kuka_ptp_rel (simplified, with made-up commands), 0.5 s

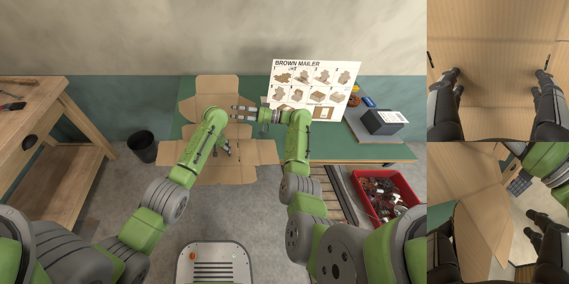R joints 16 22 24 51 116 -108 -94, 653 -106 166, 31 94 -15, -65 32 69, 100, tips 18 -58 146, 18 58 147, -18 58 147, -18 -58 147. L joints -25 3 63 34 37 -117 -25, 543 -5 18, 8 0 -100, -1 100 0, 126, tips 18 74 147, 18 -75 146, -18 -74 146, -18 74 146. Torso joints 669. Base. Head 0 54. Camera 106 -2 706, 58 0 -81, 0 -100 0

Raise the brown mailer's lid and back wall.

R: PTP_REL {A1 2.07, A2 -5.07, A3 3.03, A4 5.20, A5 11.82, A6 -20.62, A7 -4.30}
R: GRIP(97.3)
L: PTP_REL {A1 -3.05, A2 -12.78, A3 2.57, A4 13.61, A5 -10.84, A6 9.90, A7 -2.50}
L: SET_thumb({thumb_x 1.1, thumb_y 0.3, thumb_z -1.1})
